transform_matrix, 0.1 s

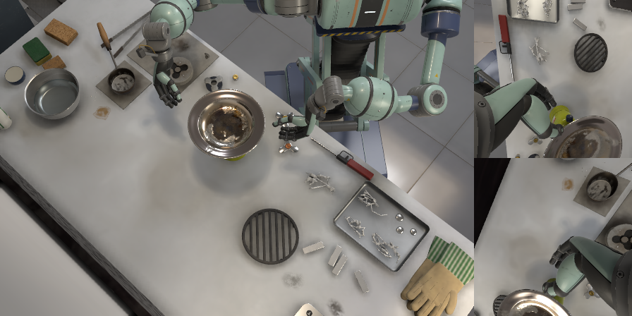R 292 -604 960, 78 47 -42, -17 -48 -86, 40, tips 15 19 124, 21 75 125, 4 74 125, -12 75 122. L 415 -286 959, -6 -92 -39, -26 -37 89, 40, tips 15 -19 124, 21 -74 125, 4 -75 125, -12 -75 122. Camera 1099 -419 2404, -38 0 -92, 6 100 -3
right matrix: 0.607 -0.168 0.777 0.292 -0.738 -0.482 0.472 -0.604 0.295 -0.860 -0.416 0.960; gripper: 0.040; thumb: 0.015 0.019 0.124; index: 0.021 0.075 0.125; middle: 0.004 0.074 0.125; ring: -0.012 0.075 0.122
left matrix: 0.963 -0.261 -0.059 0.415 -0.156 -0.366 -0.917 -0.286 0.218 0.893 -0.394 0.959; gripper: 0.040; thumb: 0.015 -0.019 0.124; index: 0.021 -0.074 0.125; middle: 0.004 -0.075 0.125; ring: -0.012 -0.075 0.122

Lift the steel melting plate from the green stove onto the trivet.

right matrix: 0.607 -0.168 0.777 0.311 -0.738 -0.482 0.472 -0.584 0.295 -0.860 -0.417 0.955; gripper: 0.033; thumb: 0.015 0.023 0.124; index: 0.021 0.070 0.125; middle: 0.004 0.069 0.125; ring: -0.012 0.070 0.122
left matrix: 0.963 -0.262 -0.059 0.418 -0.156 -0.366 -0.917 -0.311 0.218 0.893 -0.394 0.955; gripper: 0.032; thumb: 0.015 -0.023 0.124; index: 0.021 -0.069 0.125; middle: 0.004 -0.070 0.125; ring: -0.012 -0.070 0.122
